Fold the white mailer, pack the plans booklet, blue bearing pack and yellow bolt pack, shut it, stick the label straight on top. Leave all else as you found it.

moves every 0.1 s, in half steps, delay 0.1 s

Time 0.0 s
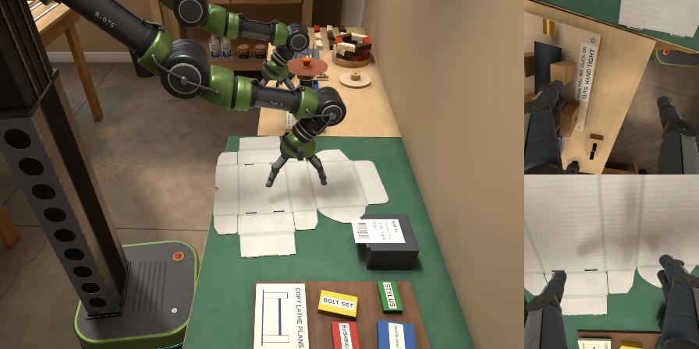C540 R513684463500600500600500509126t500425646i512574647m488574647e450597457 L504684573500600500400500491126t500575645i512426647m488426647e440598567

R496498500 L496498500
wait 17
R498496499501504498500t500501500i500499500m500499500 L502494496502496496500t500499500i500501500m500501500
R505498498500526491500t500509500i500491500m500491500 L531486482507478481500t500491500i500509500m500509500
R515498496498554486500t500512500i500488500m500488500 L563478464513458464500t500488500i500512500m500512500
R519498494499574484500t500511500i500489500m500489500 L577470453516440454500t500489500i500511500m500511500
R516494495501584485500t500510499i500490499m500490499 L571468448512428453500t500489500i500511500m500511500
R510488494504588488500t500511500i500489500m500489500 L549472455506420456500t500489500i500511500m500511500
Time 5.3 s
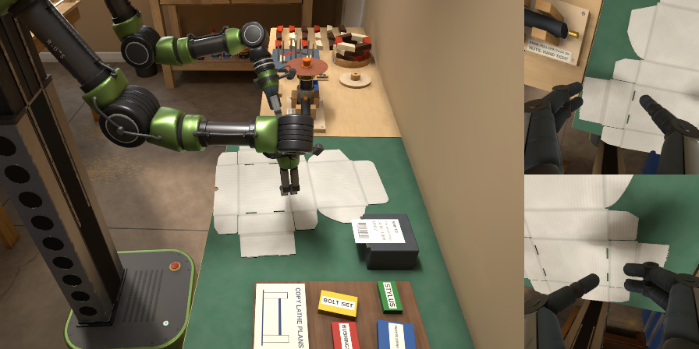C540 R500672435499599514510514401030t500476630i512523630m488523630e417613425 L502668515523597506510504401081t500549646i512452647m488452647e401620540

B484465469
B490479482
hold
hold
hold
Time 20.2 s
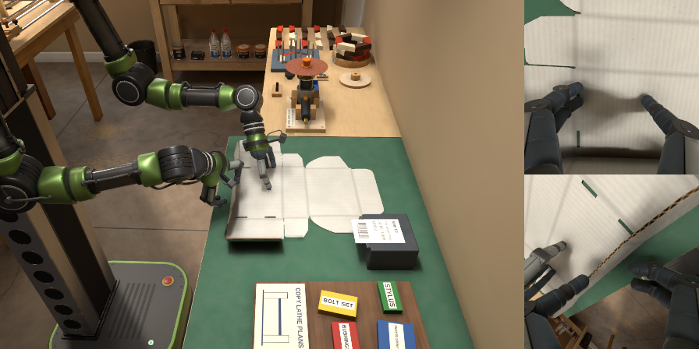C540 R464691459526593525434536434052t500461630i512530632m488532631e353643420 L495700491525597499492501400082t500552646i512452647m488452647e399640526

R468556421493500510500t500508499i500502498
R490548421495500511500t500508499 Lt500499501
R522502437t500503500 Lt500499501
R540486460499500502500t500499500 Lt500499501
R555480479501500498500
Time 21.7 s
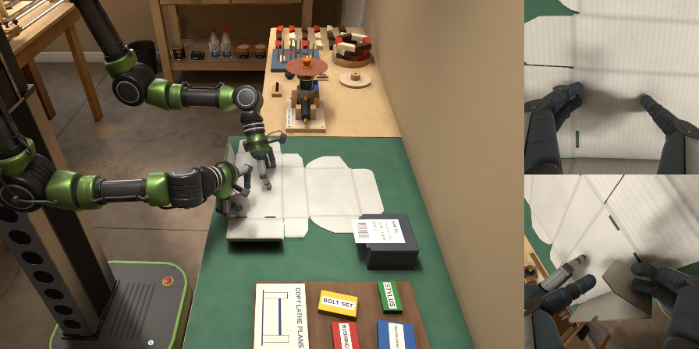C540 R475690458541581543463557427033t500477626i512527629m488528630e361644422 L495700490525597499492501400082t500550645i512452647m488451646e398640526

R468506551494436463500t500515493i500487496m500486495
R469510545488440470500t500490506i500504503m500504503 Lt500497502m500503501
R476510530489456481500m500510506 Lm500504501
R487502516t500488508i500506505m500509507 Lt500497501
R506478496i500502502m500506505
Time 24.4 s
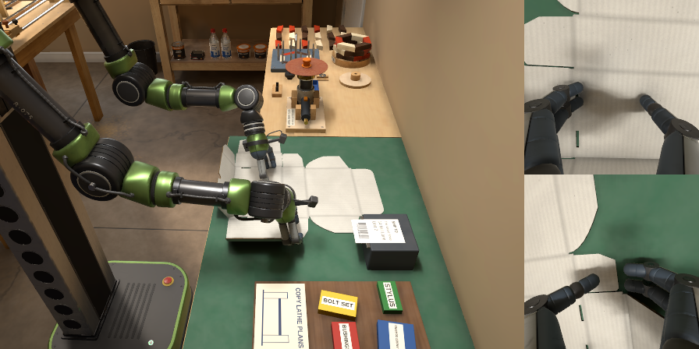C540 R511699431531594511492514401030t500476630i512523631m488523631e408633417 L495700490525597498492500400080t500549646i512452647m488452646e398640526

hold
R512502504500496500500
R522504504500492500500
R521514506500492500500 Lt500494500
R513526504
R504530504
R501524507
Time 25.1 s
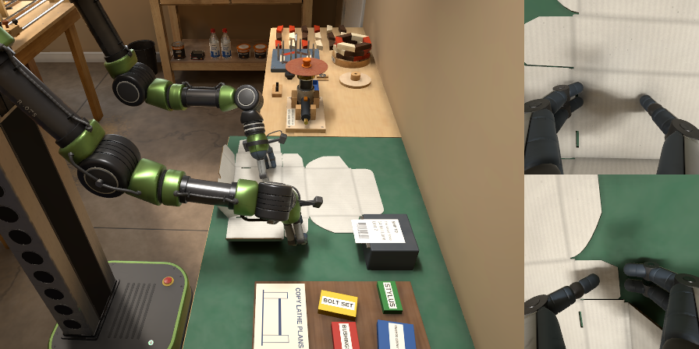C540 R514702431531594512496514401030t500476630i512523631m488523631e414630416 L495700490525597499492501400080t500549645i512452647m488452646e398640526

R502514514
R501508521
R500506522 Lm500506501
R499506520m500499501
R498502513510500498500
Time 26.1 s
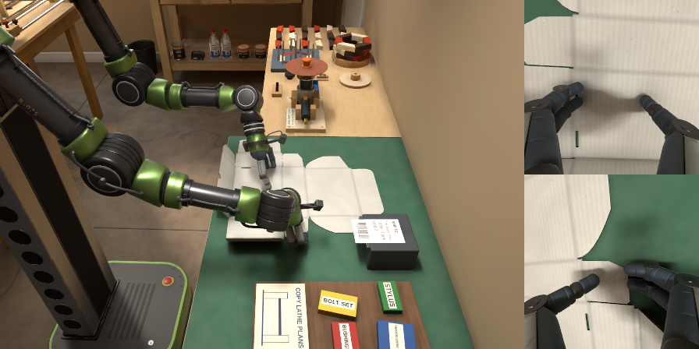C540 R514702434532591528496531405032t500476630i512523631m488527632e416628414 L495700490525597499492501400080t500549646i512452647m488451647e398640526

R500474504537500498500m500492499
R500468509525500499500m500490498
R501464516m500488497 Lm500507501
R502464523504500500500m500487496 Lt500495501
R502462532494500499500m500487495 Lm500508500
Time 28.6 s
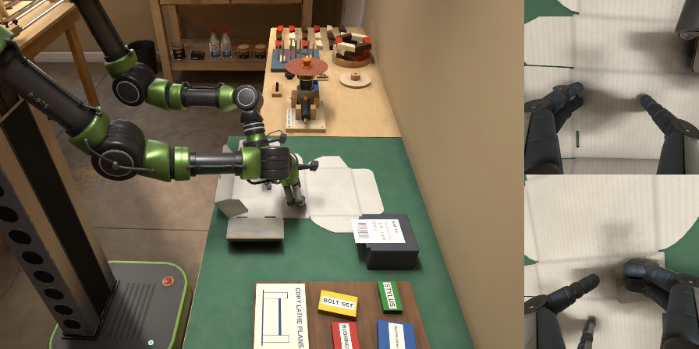C540 R516697465531594516496518402030t500476630i512523631m488524631e413630428 L495700490525597499492501400080t500550646i512452647m488452646e398640526

R475422452508500502500m500499500
R454440421516498504500 Lt500492501m500506501
R436454394522498504500
R424468375529498505500
R419474366529498505500
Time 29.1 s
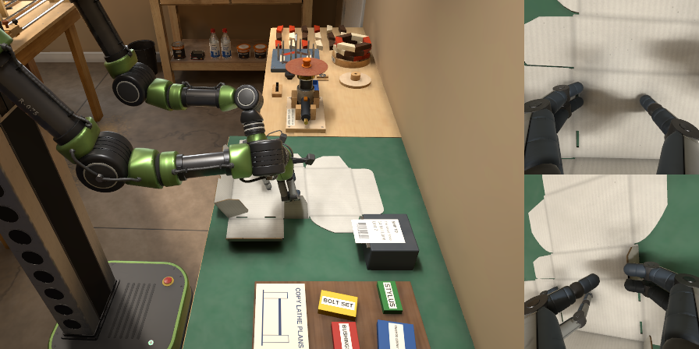C540 R508684452530592524496527404030t500476630i512523631m488523630e403635421 L495700490525597499492501400080t500549646i512452647m488452647e398640526

R419480368529498505500 L493526505
R419488372526498506500 Lm500507500
R420502382520498505500
R424518393514498503500 Lt500493500
R427536405508498502500
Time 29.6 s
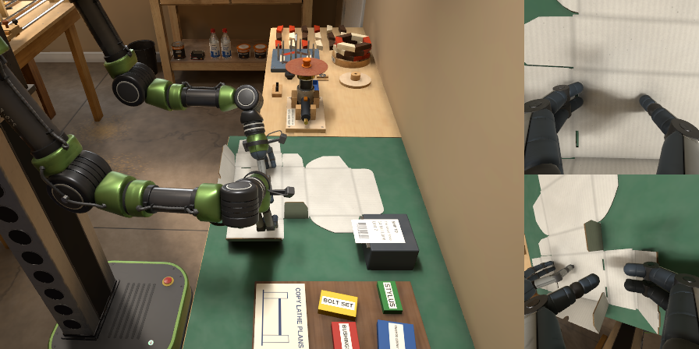C540 R491681424527587542496544410030t500476630i512523631m488523630e393639412 L495700490525597499492501400080t500549646i512452647m488452647e398640526

R434544418
R452536445
R472522470 Lt500493501
hold
hold
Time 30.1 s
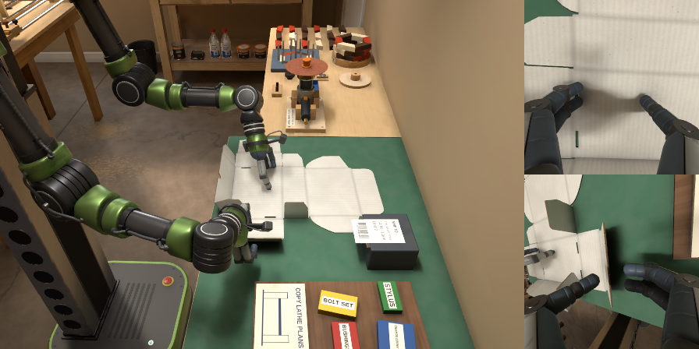C540 R482687413526586543497546411030t500476630i512523631m488523630e389640410 L495700490525597499492501400080t500549645i512452647m488451646e398640526

Lm500508501
Lt500493502
R500506509497500501500t500501500i500499500m500499500
R502518523495500502500t500506497i500496498m500496498
R503528535490500502500t500502500i500499500m500499500 Lm500508500
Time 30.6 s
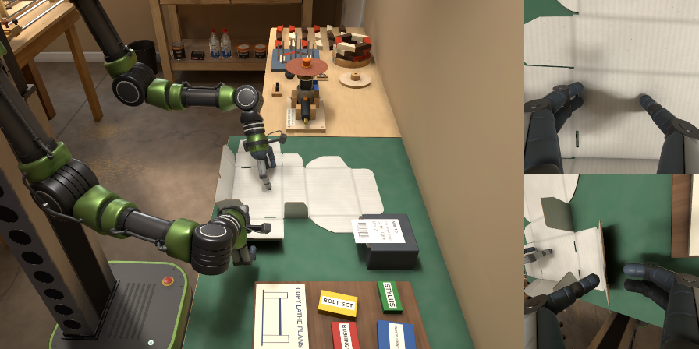C540 R481688414526587542496545411027t500477629i512522630m488522630e389640411 L495700490525597499492501400080t500549646i512452647m488452647e398640526

R501536543488500501500t500506497i500495498m500495498
R500532540489502499500t500501501i500498501m500498501
R501524530493502501500t500504501i500496501m500496501
R502514519i500496501m500497501
Rt500504501i500495500m500496500
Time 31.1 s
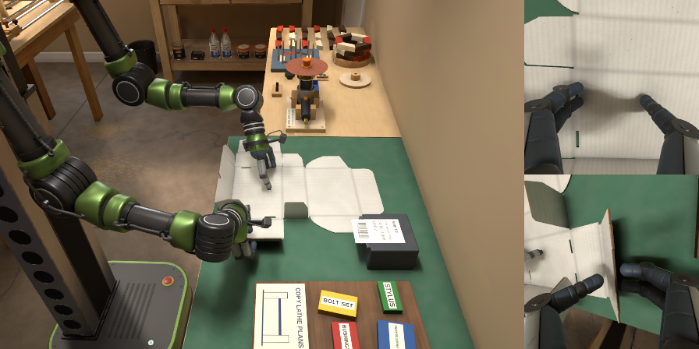C540 R482694421525590537495539408017t500483629i512517631m488517630e387641414 L495700490525597499492501400080t500549646i512452647m488452647e398640526

Rt500504500i500495500m500495500
Rt500505500i500495500m500495500
Rt500505500i500495500m500495500 Lt500492500
R500500500t500505500i500495500m500495500
R501496503498500499500t500505500i500495500m500495500
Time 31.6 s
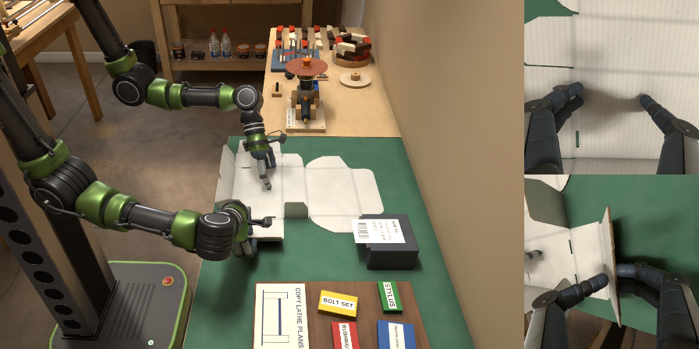C540 R482694421525590537495539408003t500490629i512510631m488510630e387641414 L495700490525597499492501400080t500549645i512452647m488452646e398640526

R500488509494500499500t500505500i500495500m500495500
R501478516491500500500t500504500i500499500m500495500
R500470522487498500500t500503498i500497498m500498499
R501464530484498501500t500507494i500494496m500495496
R502460537481500502500t500512490i500490493m500491493
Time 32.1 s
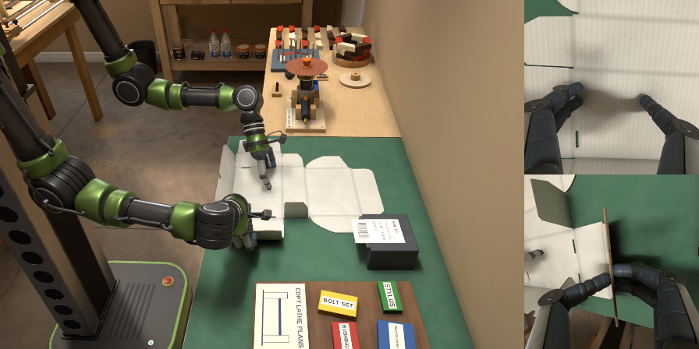C540 R482690424525592531496533406000t500492629i512509631m488508631e385641415 L495700490525597499492501400080t500549645i512452647m488452646e398640526

R502458546479500501500 Lt500492502
R502456555475500501500t500512492i500490495m500490495
R503456566470500501500
R503458580466500501500m500489494 Lt500493501m500509500
R505464589463500502500m500488494
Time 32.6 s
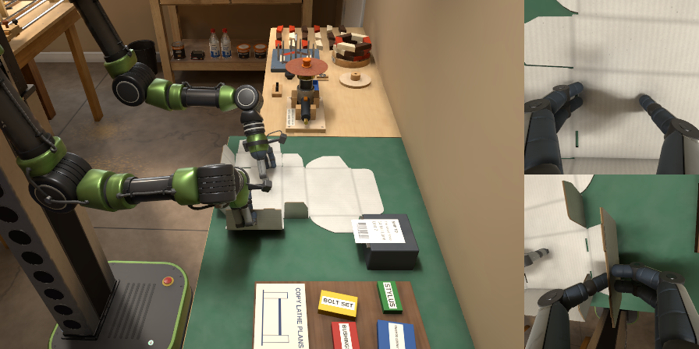C540 R482682433524596513496514401000t500492630i512508630m488510630e384642420 L495700490525597499492501400080t500549646i512452647m488451647e398640526

R505470597462500501500
R505480601462500501500t500514489i500490495
R506490604462500501500
R505498589468502502500 Lm500510500
R504502560479502501500t500517486i500492496m500488496
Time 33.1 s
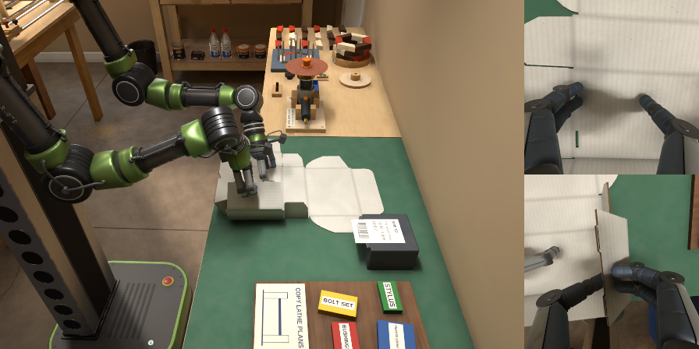C540 R483677451523596486497487401003t500489632i512508630m488511629e388641426 L495700490525597499492501400080t500549646i512452647m488452646e398640526

Lt500493501
hold
hold
hold
Rt500512491i500494498m500493499
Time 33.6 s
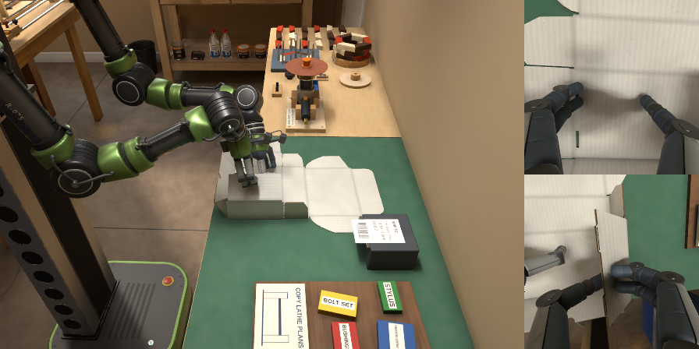C540 R483677455523596481496482402003t500489631i512508630m488511629e389640428 L495700490525597499492501400080t500550646i512452647m488452646e398640526

Rt500505497i500498500m500497500 Lm500509501
Rt500499500i500501500m500500501
Rt500498500i500502500m500502500
Rt500497499i500504500m500503500
Rt500497499i500505500m500504500 Lt500492501
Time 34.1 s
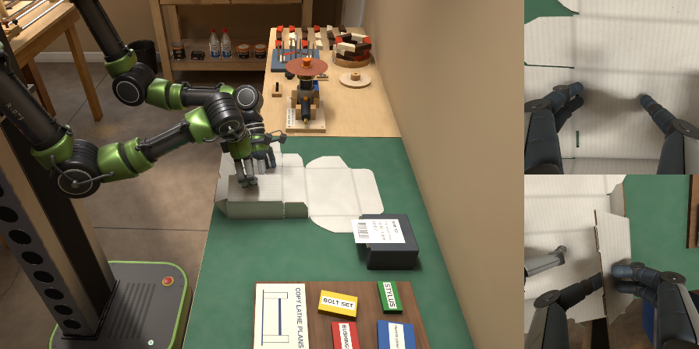C540 R483678455523596482496482402009t500486632i512510630m488514629e388641428 L495700490525597499492501400080t500550646i512452647m488452647e398640526

Rt500488498i500511500m500511501
Rt500485498i500515500m500519503
Rt500476508i500524511m500535515 Lt500491500
Rt500477515i500528517m500538515
Rt500475513i500533515m500533511 Lm500508500
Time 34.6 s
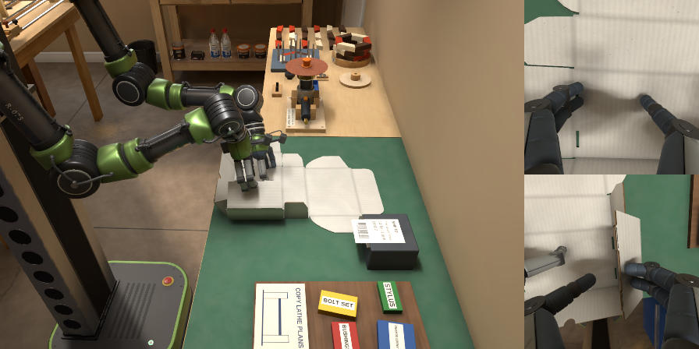C540 R483678455523596482496483402070t500458641i512540643m488552644e388641428 L495700490525597499492501400080t500550645i512452647m488452647e398640526

Rt500474508i500539506m500519504 Lt500491501
Rt500471502i500541496m500514502
Rt500480501i500527496
Rt500490500i500508499
Rt500495500i500494503m500504500
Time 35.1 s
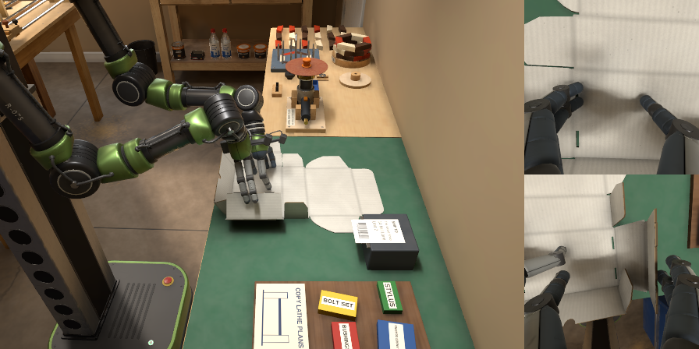C540 R483678455523596482496483402126t500428646i512583643m488571647e388641428 L495700490525597499492501400080t500550645i512452647m488452647e398640526

hold
Ri500494502
hold
hold
R502468501t500505500i500495500m500494500 L493496510t500494502i500497500m500505501
R504436504502500496500t500509500i500494500m500493501 L493470519t500491500i500504499m500504500
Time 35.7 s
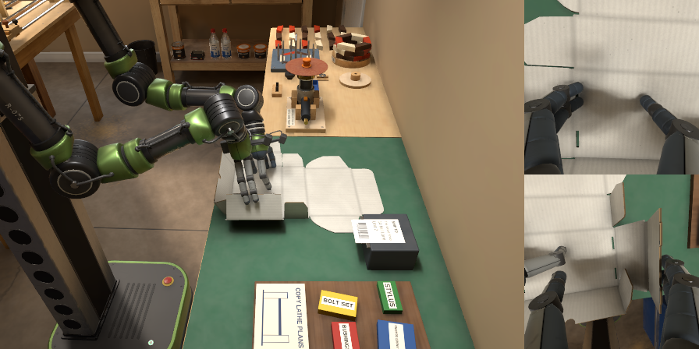C540 R483678455523596482496483402126t500425646i512573647m488574646e389641428 L495700490525597499492501400080t500550645i512452647m488452647e398640526

R517426533506498487500t500506502i500496502m500495502 L494446544505500503500t500487490i500512489m500501500
R525440562513498479500t500514503i500490503m500489503 L496430570502500505500t500489487i500512490m500498500
R525482571513498478500t500522503i500482503m500482503 L490444605494498513500t500491485i500513486m500497500
R521524562512498481500t500499498i500499499m500499499 L483468632488498519500t500491491i500511491
R513566540t500494496i500503497m500503497 L480490648485498526500t500490495i500511494
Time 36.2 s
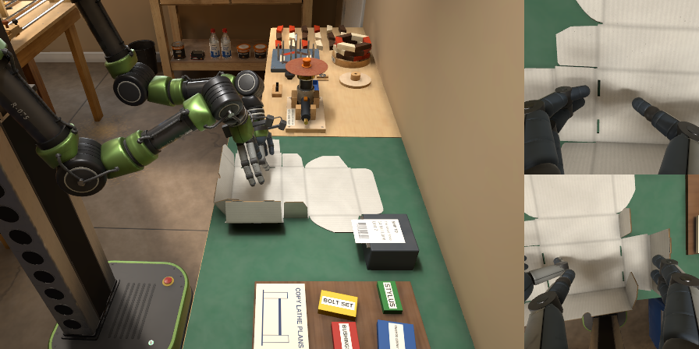C540 R488669465533594489495490401094t500446649i512557650m488557650e390640430 L493690505519598498492500400054t500532631i512469633m488453647e398640530

R507592521t500491498i500507498m500507498 L479502650484498528500t500498499i500499500m500505500
R502608510502500496500t500508500i500495500m500495500 L479506637485498526500t500488494i500507497m500519495
R498612504t500501500i500501500m500500499 L481508618487498522500t500496500i500504500m500507494
R496610503t500508501i500494501m500494501 L485510589489498517500m500510484
R495604502t500494499i500503499m500503499 L488512565494498513500m500505487
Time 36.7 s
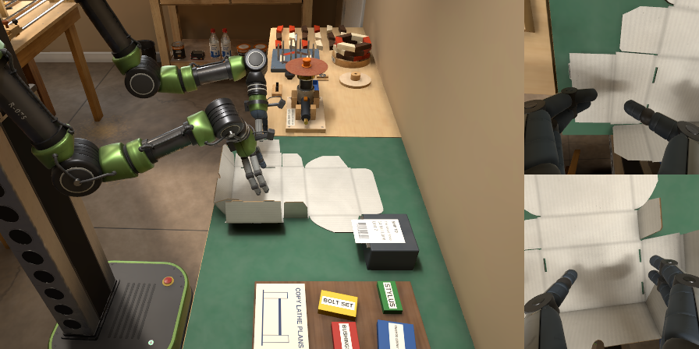C540 R490687468535593490495491401102t500441647i512561648m488560648e386641429 L490691530504599488494489401035t500522628i512476630m488465642e404638539

R496584500 L493514541t500501501m500507491
R496564498t500494498 L496516525m500504499
R496546498 L499516515t500492496i500506497m500503499
R496538498 L498516508t500501500i500500499m500505499
R495538497t500498500 L500518509500500500500i500499500m500505499
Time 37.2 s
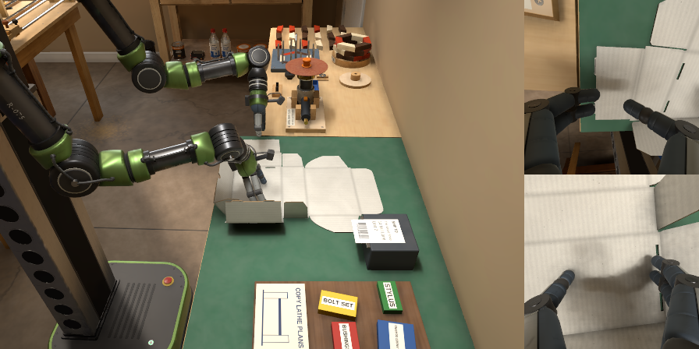C540 R490699468537593492495493400108t500437645i512563647m488562647e386641429 L488694537500599486496486401028t500521628i512480630m488473631e406637541

L502518510t500504502
L504520511
R496532498491500504500t500498501 L504518511
R495532497 L502518510
Rt500496500 L502516510
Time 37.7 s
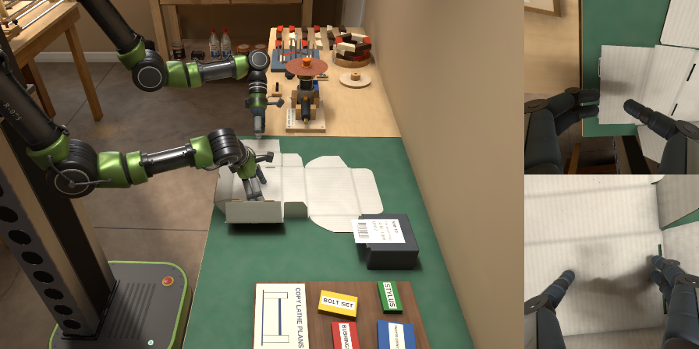C540 R490700468537593495496496400108t500438645i512563647m488563646e386641429 L488698539500599486496486401030t500524630i512477630m488477631e407637542

Rt500496500 L501512507
L503508504
Rt500495500
hold
hold
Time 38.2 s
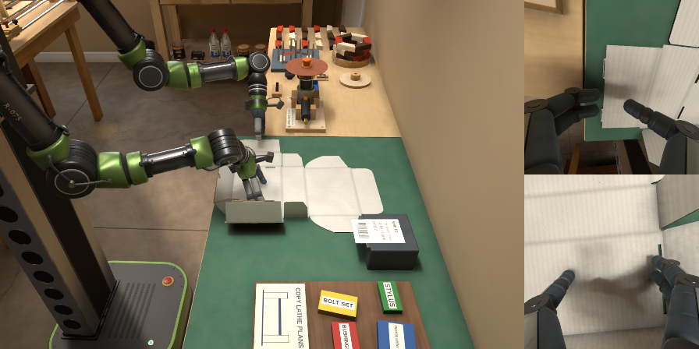C540 R490700468537593495496497400108t500437646i512563647m488563646e386641429 L488700540500599486496486401030t500524630i512477630m488477631e407637542

hold
R496534500t500494499
L505502503
L507504504
hold
Rt500493498
hold
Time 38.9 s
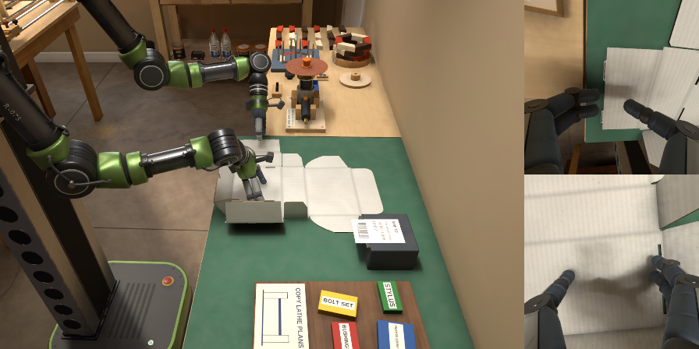C540 R490700468537593495496496400108t500437646i512563647m488563646e386641429 L489700540500599486496486401030t500524630i512477630m488477631e408636542

hold
L501514498
Rt500492499 L499528497
L499532497
L500528496
L501518489
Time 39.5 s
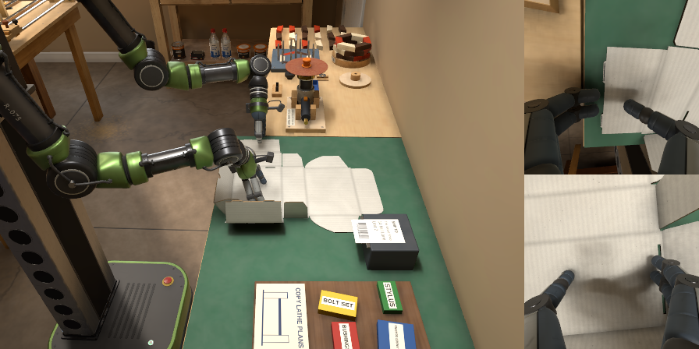C540 R490700468537593495495496400109t500437646i512563647m488563646e386641429 L488703540500599486496486401030t500524630i512477630m488477631e408636542

Rt500492498 L502510483
L501506480
L501506480497500501500
Rm500501501 L500502487490500502500
L500498491479500503500
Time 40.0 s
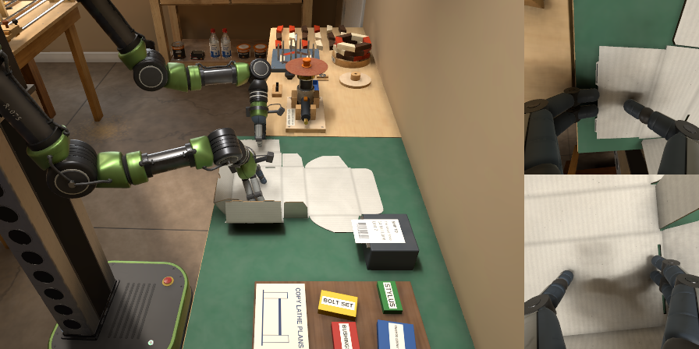C540 R490700468537593495495496400110t500435645i512563647m488563646e386641429 L489704537500599486496486401032t500524630i512475631m488475631e408636541

L500494496465500503500
L501490498456500503500i500504500m500504500
L501484498453500504500
Rt500494499 L501478498454500502500i500505499m500506499
L501474494463500502500i500507498
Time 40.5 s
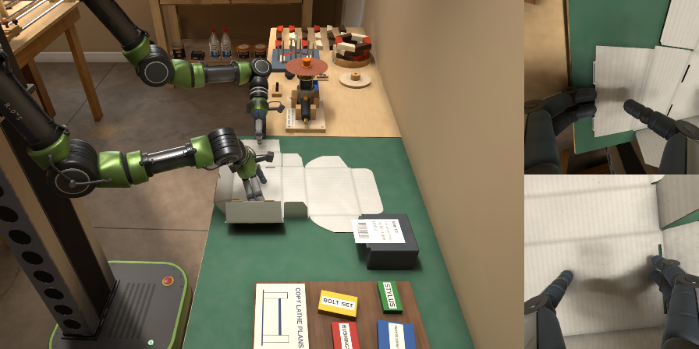C540 R490700468537593494495496400111t500435645i512563647m488564647e386641429 L489702537498593463496463407034t500524630i512473632m488473632e413633547

Rm500499500 L501470489473500500500m500508498
L500468482i500508498m500509498
L499466475496500500500i500509497m500509497
L499464466506500501500i500509497m500509497
L498466459515500501500i500509498m500509498
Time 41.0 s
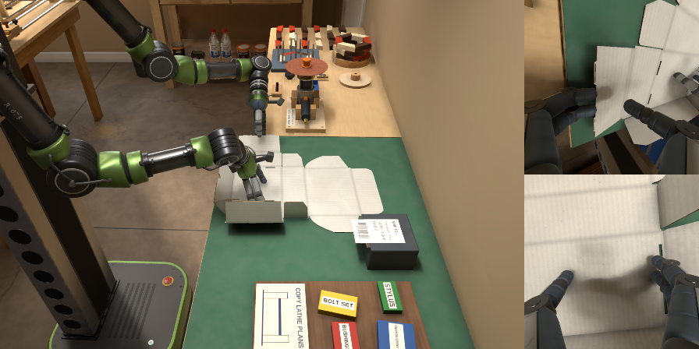C540 R490700469538593495495496400111t500436645i512563647m488564646e386641429 L489695536499588452497452412032t500524630i512475631m488475631e412634547

Rt500494499m500498501 L498468450522502500500i500508499m500508499
L498472441527502500500
Rm500498501 L497482434530500499500
Rm500498501 L496492431530500499500i500500502m500501502
L498504432530500499500i500498503m500498503
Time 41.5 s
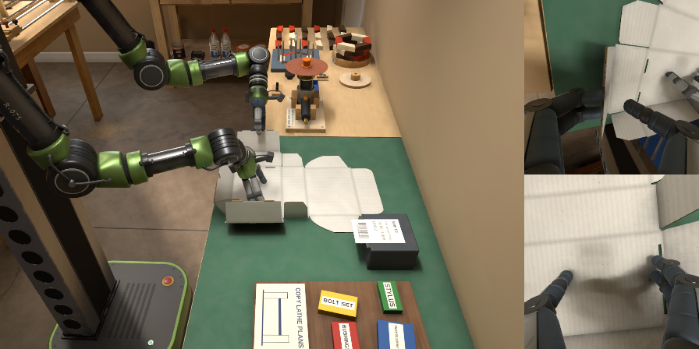C540 R490700468538593494495496400111t500434645i512563647m488563647e386641429 L488688526499595470496470405023t500524630i512484627m488484627e406637540

Rt500496499 L497514434528500498500i500495504m500496504
L498520445521500499500i500494505m500494505
Rm500499500 L498520459t500502500i500490505m500490505
Rt500498500 L496502480t500509500i500480505m500480505
L490482502499496502500i500477505m500477505
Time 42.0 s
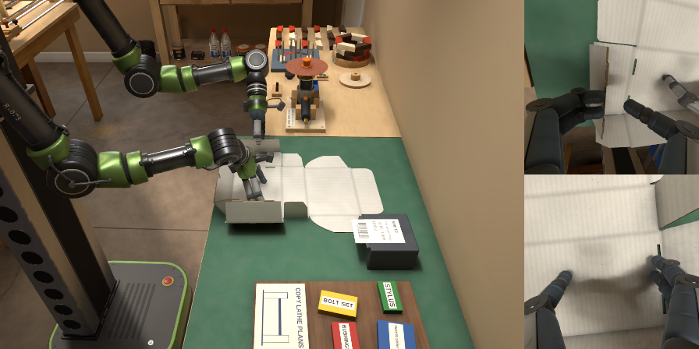C540 R490700468537593494495496400112t500433645i512563647m488562646e386641429 L488688516500599483496483402028t500526630i512481628m488481628e403639535

L475472519496484500500i500476504m500477504
Rt500499501m500500501 L454474529493468501500i500482502m500482502
Rt500499501 L434478534488450496500i500497499
Rt500499500 L420486536487434496500i500506498m500497499
Rt500499500 L411494536485424495500i500509499m500501500
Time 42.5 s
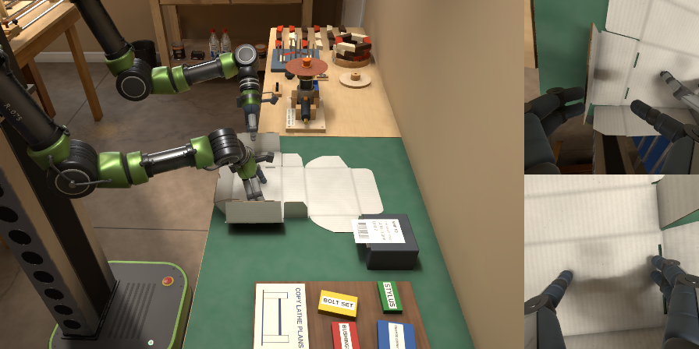C540 R490700468537593495495496400111t500435646i512563647m488564646e386641429 L480684520504598480514479403058t500533630i512459632m488457632e388643535

L410498533484424496500i500507499m500507499
Rm500498501 L422514522486434497500m500510499
L442532505490448497500m500509499
L468556484494466499500
L489570468m500503500
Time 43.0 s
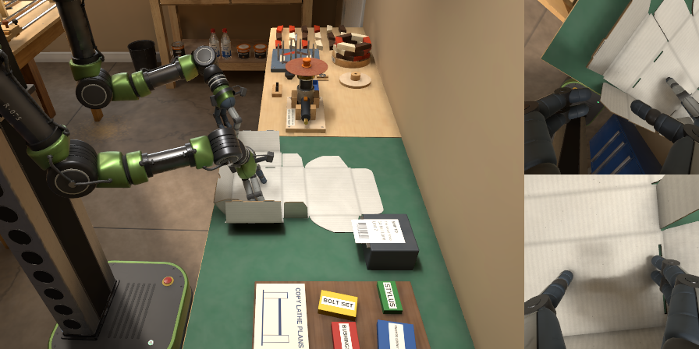C540 R490700468538593494495496400111t500435645i512563647m488564646e386641429 L464687524518595475556469423049t500533630i512468631m488466631e362643529

Rm500498501 L501568453
Rt500500501 L505556445
L507542441
Rm500497501 L506532443
L505520458
